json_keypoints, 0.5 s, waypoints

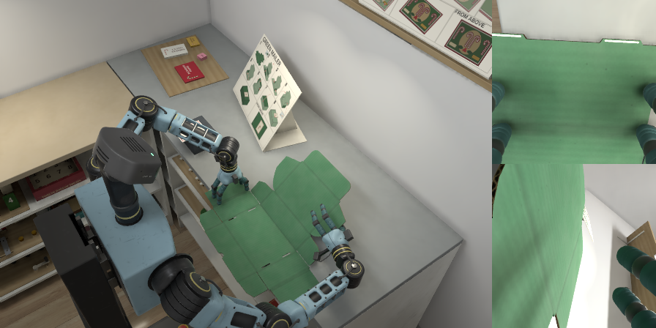R 621 -116 126, 34 94 -1, -57 21 79, 63, tips 19 -40 131, 19 40 131, -19 39 131, -19 -40 131. L 471 225 15, 0 0 -100, 100 -2 0, 103, tips 18 60 131, 19 -60 131, -19 -60 131, -19 60 131. Base. Camera -97 -772 1394, 37 57 -73, 83 -56 -2
{"right": {"points": [579.8, -228.4, 126.8, 644.6, -124.4, 93.2, 596.9, -106.7, 158.9], "thumb": [18.6, -39.7, 131.0], "index": [18.6, 39.6, 130.8], "middle": [-18.6, 39.5, 130.9], "ring": [-18.6, -39.6, 130.9]}, "left": {"points": [471.9, 225.1, 134.8, 532.8, 223.7, 14.5, 409.9, 226.2, 15.1], "thumb": [18.3, 59.5, 131.0], "index": [18.6, -59.6, 131.0], "middle": [-18.6, -59.5, 131.0], "ring": [-18.6, 59.8, 131.0]}, "base": [0.0, 0.0, 0.000]}

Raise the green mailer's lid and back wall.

{"right": {"points": [582.1, -227.5, 125.8, 646.8, -123.6, 92.1, 599.3, -105.8, 157.9], "thumb": [18.6, -39.7, 132.0], "index": [18.6, 39.9, 130.8], "middle": [-18.6, 39.7, 131.0], "ring": [-18.6, -39.8, 130.9]}, "left": {"points": [470.6, 225.0, 126.9, 530.7, 223.8, 7.0, 410.6, 226.2, 6.9], "thumb": [19.3, 58.5, 131.0], "index": [18.6, -58.2, 131.5], "middle": [-18.6, -57.9, 131.7], "ring": [-18.6, 58.6, 131.0]}, "base": [-0.1, -0.1, 0.000]}
